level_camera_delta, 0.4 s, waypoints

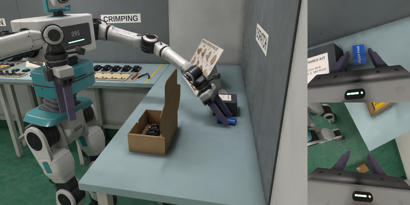R -307 352 797, 0 100 0, 61 0 -79, 70. L 313 543 1083, 56 79 -24, -41 1 -91, 76. Base. Camera 564, -2 38 92, 100 5 0

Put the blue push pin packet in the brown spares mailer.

R500500500 L500501502499500500469 B500500500
